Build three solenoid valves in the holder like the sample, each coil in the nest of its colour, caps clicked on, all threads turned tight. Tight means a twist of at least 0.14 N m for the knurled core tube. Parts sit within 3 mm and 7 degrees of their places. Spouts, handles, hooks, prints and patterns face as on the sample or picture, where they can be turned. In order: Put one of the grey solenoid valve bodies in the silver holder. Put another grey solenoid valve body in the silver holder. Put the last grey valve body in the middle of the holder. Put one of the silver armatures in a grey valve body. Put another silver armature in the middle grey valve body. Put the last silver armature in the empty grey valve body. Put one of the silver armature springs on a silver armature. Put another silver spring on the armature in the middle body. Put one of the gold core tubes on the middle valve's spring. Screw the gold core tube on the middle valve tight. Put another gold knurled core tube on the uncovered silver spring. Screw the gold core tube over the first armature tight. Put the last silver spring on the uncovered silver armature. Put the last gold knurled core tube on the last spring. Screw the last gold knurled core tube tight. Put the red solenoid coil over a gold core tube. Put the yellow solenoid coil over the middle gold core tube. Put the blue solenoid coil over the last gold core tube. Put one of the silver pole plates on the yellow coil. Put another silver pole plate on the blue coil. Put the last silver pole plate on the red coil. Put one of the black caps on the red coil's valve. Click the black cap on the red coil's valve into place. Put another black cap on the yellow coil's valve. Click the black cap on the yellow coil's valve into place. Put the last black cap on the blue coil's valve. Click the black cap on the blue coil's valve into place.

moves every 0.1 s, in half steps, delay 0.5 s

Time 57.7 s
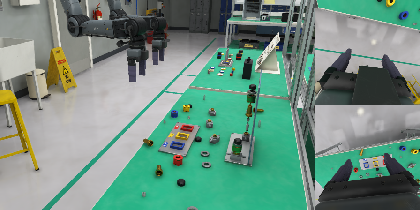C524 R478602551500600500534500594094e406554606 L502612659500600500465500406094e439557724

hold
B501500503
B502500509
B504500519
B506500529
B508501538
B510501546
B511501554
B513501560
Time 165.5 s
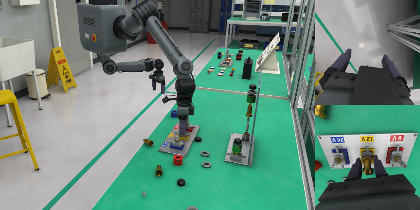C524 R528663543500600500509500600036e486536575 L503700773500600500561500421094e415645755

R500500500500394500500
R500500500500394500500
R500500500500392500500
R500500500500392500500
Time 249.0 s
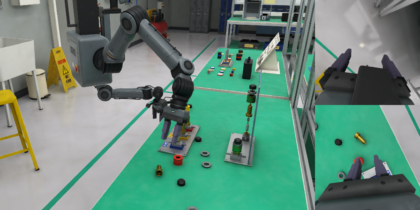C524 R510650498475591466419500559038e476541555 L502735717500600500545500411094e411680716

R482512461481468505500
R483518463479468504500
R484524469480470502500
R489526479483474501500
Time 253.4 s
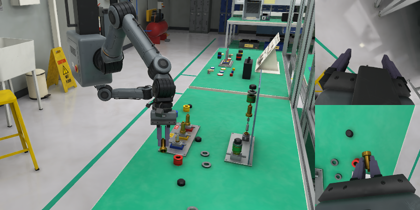C524 R505647488500598480400500500018e463536553 L502735717500600500545500411094e411680716

R519496545538500500500
R521496546538500500500
R522498544538500500500
R520500543538500500500
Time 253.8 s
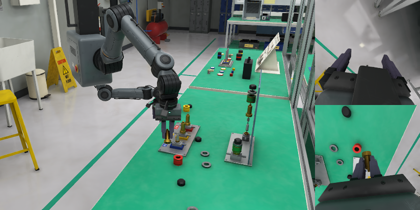C524 R509644497500600508400500500018e461539549 L502735717500600500545500411094e411680716

R519502545538500500500
R519504545538500500500
R519506542537500501500
R517510534531500500500
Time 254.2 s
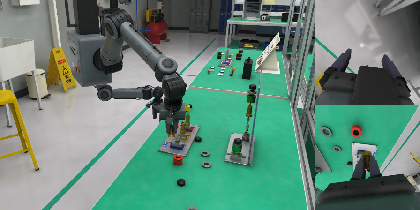C524 R514642507500593536400500500018e461545543 L502735717500600500545500411094e411680716

R511512523523500500500
R506512513514500499500
R502512504507502500500
hold
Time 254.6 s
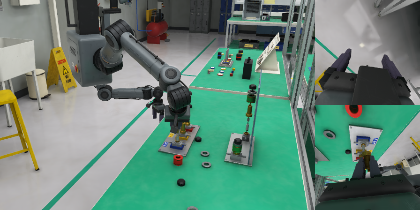C524 R518643517500579561400500500018e461554536 L502735717500600500545500411094e411680716

R500502500500500500500
hold
hold
R500512500
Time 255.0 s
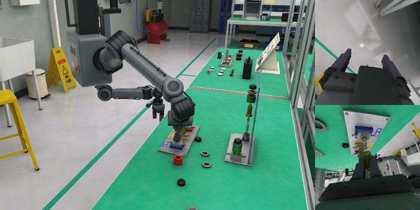C524 R521645522500566575400500500018e462563532 L502735717500600500545500411094e411680716

R498524499
R500524500
R500522500
R501524498
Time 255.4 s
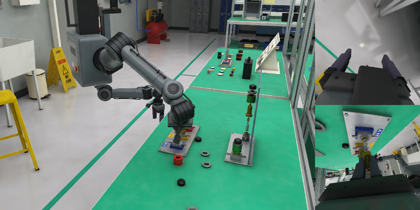C524 R521646522500566576400500501018e462564531 L502735717500600500545500411094e411680716

R501528498
R500526500
R499520502
R500510500
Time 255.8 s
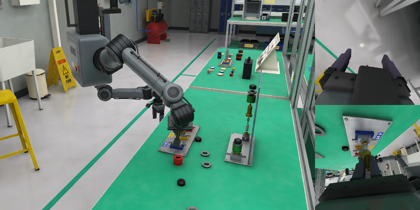C524 R521650522500565576400500500018e463566530 L502735717500600500545500411094e411680716

hold
R500502500
hold
R500502500500500500522
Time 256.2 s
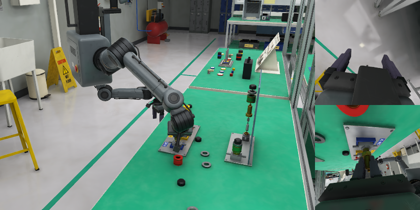C524 R521656522500565576400500501018e464570529 L502735717500600500545500411094e411680716

hold
hold
hold
hold
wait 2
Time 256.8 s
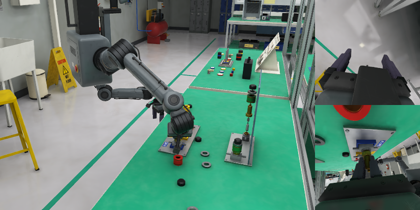C524 R521657522500565576400500500018e465570529 L502735717500600500545500411094e411680716

hold
R500500500494500501500
R500502500488500500500
R500504500479500499500
R500506500472500499500
R500506500469500500500
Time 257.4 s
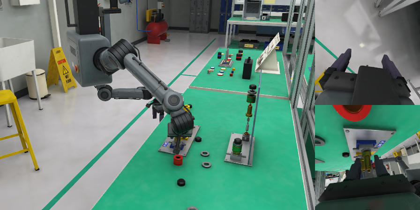C524 R521657522500565576400500501040e465570529 L502735717500600500545500411094e411680716

R500506500467500501500
R500506500464500501500
R500508500465500500500
R500508500465500500500e503454533
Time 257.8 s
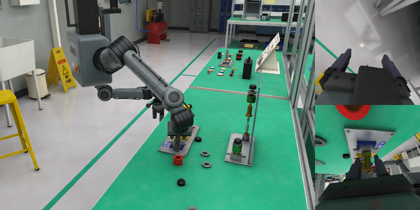C524 R521658522500572569400500501040e464566531 L502735717500600500545500411094e411680716

R500508500465500500500
R500506500465500500500
R500506500465500500500
R500506500467500501500
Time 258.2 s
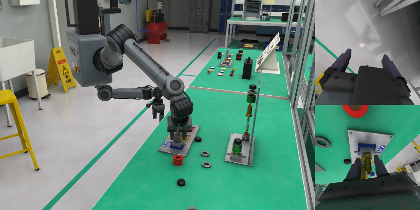C524 R521659522500587549400500501040e463556536 L502735717500600500545500411094e411680716

R500506500471500501500
R500504500478500501500
R501502498487494499500
R499502497494462499500
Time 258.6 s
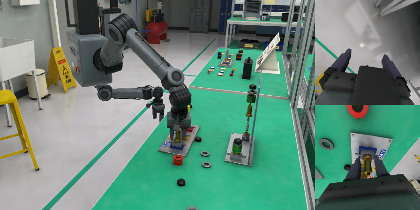C524 R521661522500597524400500500040e464547543 L502735717500600500545500411094e411680716

R500500500498426499500
R500500500500406500500
R500500500500396500500
R500500500500392500500e533488534
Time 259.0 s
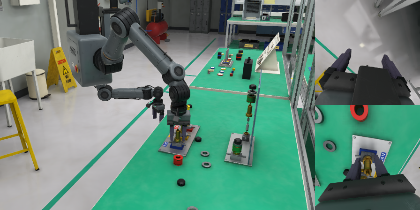C524 R521662522500600503400500500040e467542548 L502735717500600500545500411094e411680716

R500500500500392500500
R500500500500394500500
R500500500500394500500
R500500500500400500500
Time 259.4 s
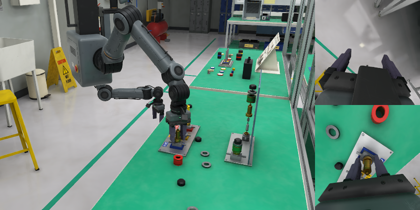C524 R521662522500600500411500454040e470540552 L502735717500600500545500411094e411680716

R500500500500412500500e512500512
R500498500500448500500
R500500500500482500500
R500500500
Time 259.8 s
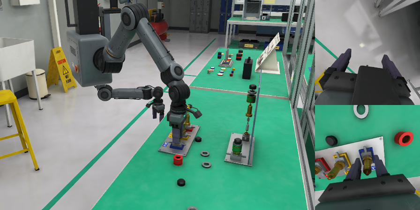C524 R521662522500600500473500404040e477538559 L502735717500600500545500411094e411680716

R500500500500502500460
hold
R500500500
hold
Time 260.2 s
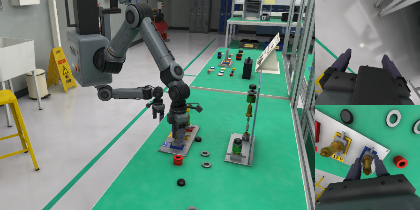C524 R521662522500600500533500406040e480537562 L502735717500600500545500411094e411680716

hold
hold
hold
hold
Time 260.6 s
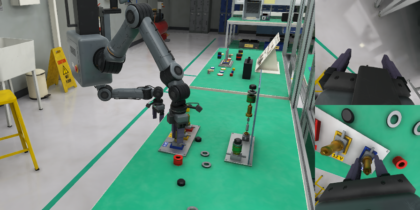C524 R521662522500600500534500406040e480537562 L502735717500600500545500411094e411680716

R500500500500526500500
R500500500500556500500
R500500500500580500500
R500500500500596500500
R501500498501604498500
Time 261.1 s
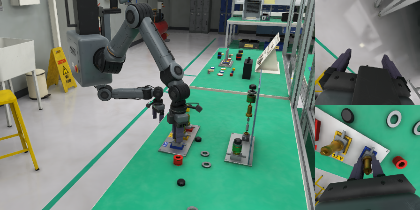C524 R521662522500600500533500406027e480537562 L502735717500600500545500411094e411680716

R501500498500606500500
R501500498500606500500
R501500498500606500500
R501500498500606500500
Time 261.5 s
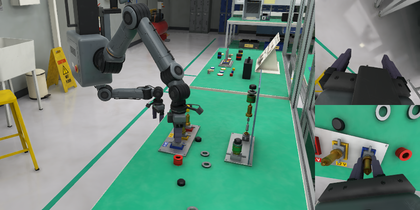C524 R521662522500600500497500400027e477538559 L502735717500600500545500411094e411680716

R501502498498606499500e480514476
R500502500498606499500
R500502500500606500500
R500502500500606500500
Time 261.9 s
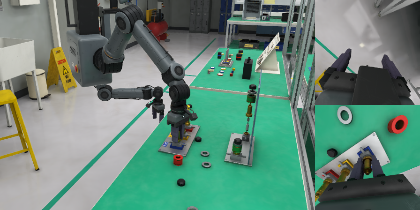C524 R521662522500600500426500433027e470540552 L502735717500600500545500411094e411680716

R500502500500606500500
R498502499500606500500
R498502499500604500500
R500502500500606500500e487522480
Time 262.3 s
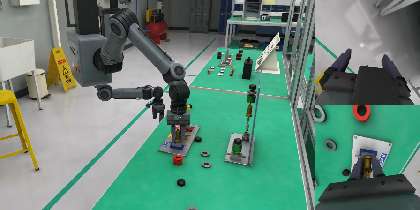C524 R521662522500600500400500507027e465543546 L502735717500600500545500411094e411680716

R500502500500606500500
R500502500500606500500
R500502500500602500500
R500502500500588500500
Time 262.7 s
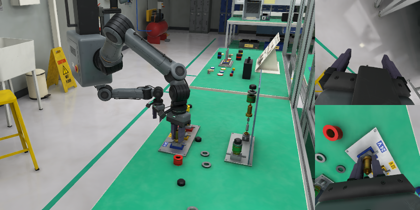C524 R521663522500600500436500577027e460549540 L502735717500600500545500411094e411680716

R500502500500568500510
R500502500500538500509
hold
hold
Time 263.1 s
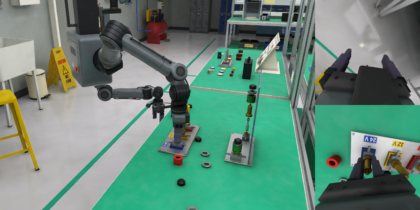C524 R521663522499600500511500599027e457554535 L502735717500600500545500411094e411680716

hold
hold
hold
hold
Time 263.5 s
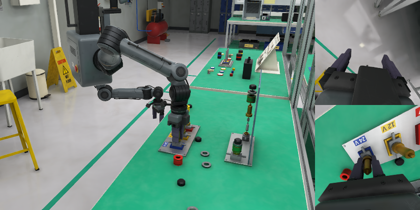C524 R521663522500600500558500581027e455558532 L502735717500600500545500411094e411680716

R500498500500496500500
R500498500500472500500
R500500500500442500500
R500500500500416500500e510474518
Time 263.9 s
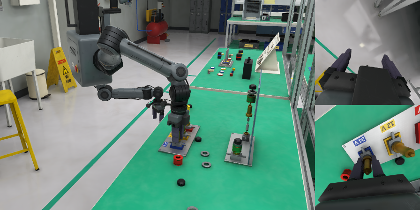C524 R521663522500600500559500581033e455558532 L502735717500600500545500411094e411680716

R500500500501400498500
R500500500501394498500
R500500500500392500500
R500500500500392500500
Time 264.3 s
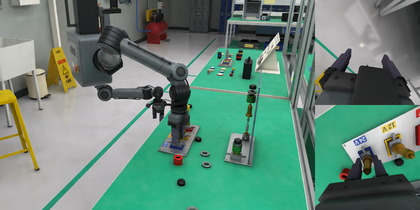C524 R521663522500600500551500586036e455557533 L502735717500600500545500411094e411680716

R500500500500392500500e519472526
R500500500500392500500
R500500500500392500500
R500500500501392498500
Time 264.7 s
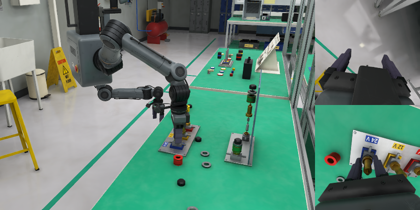C524 R521663522500600501482500598036e458552537 L502735717500600500545500411094e411680716

R500500500501392498500
R500500500500392500500e525478532
R500500500500392500500
R500498500500392500500
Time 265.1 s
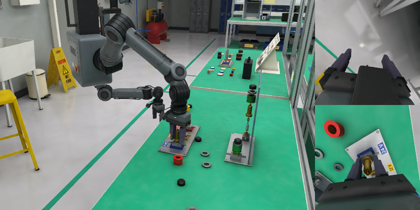C524 R521663522499600500416499554036e462547542 L502735717500600500545500411094e411680716

R500500500500392500500
R500500500501392498500
R500500500501394498500e529488532
R498500499500392500500
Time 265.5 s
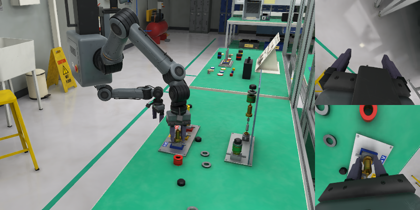C524 R521663522500600500403500475036e467542548 L502735717500600500545500411094e411680716

R500500500500392500500
R500500500500392500500
R500500500500392500500
R500500500500392500500
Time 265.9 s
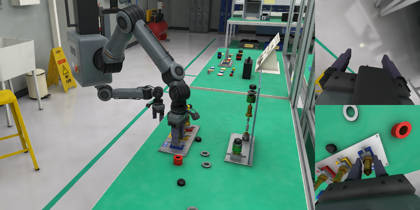C524 R521663522500600500453500412036e472539554 L502735717500600500545500411094e411680716

R501500498501394498500
R500500500501394498500
R500500500500394500500e534508533
R500500500500408500500
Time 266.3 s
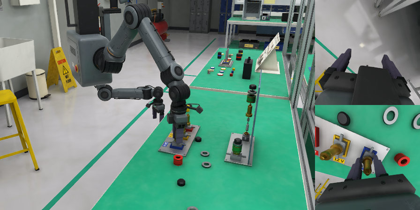C524 R521663522500600500533500406036e479537561 L502735717500600500545500411094e411679716

R500500500500430500500
R501498498500462500500
R499500497500488500500
R500500500500498500500
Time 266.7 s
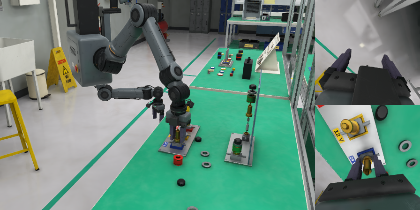C524 R521663522500600500591500459036e485538567 L502735717500600500545500411094e411679716

R499500502500500500464
hold
hold
hold
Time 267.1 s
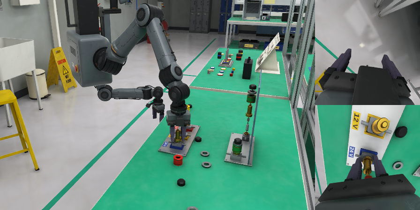C524 R521663522500600500599500511036e490539572 L502735717500600500545500411094e411680716

hold
hold
hold
hold
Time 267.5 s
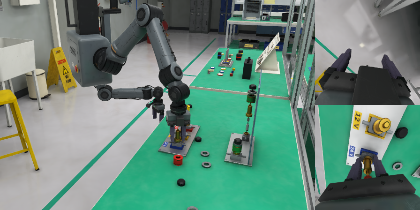C524 R521663522500600500599500512036e490539572 L502735717500600500545500411094e411680716

R500500500500528500500
R500500500500558500500
R500500500500580500500
R500500500500596500500
R500500500500604500500
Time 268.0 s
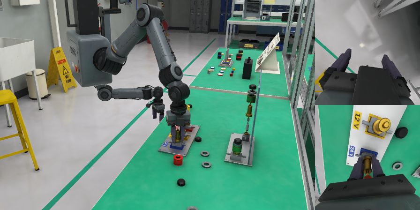C524 R521663522500600500599500512027e490539572 L502735717500600500545500411094e411680716

R500500500500604500500
R500500500500604500500
R500500500500606500500
R501500498500606500500
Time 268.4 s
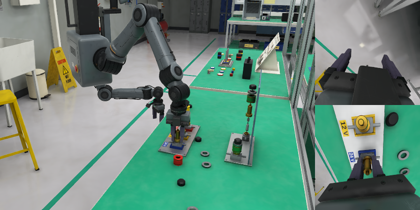C524 R521663522500600500594500465027e487538569 L502735717500600500545500411094e411680716

R501500498500606500500e475506473
R500500500500606500500
R500500500500606500500
R500500500500604500500
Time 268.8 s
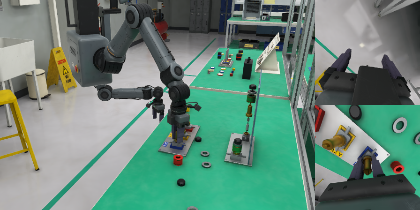C524 R521663522500600500540500408027e480537562 L502735717500600500545500411094e411680716

R500500500500604500500
R500500500500606500500e478512475
R501500498500606500500
R501500498500606500500
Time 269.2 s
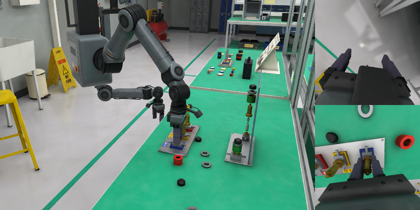C524 R521663522500600500461500408027e474539556 L502735717500600500545500411094e411680716

R500500500500606500500
R500500500500606500500
R500500500500606500500
R500500500500604500500e485520479
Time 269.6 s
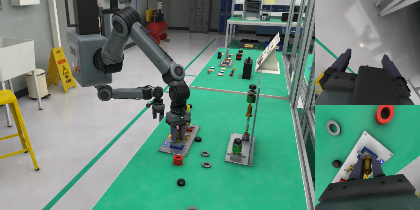C524 R521663522500600500407500464027e468542549 L502735717500600500545500411094e411680716

R500500500500604500500
R501500498500606500500
R501500498500606500500
R500500500500606500500
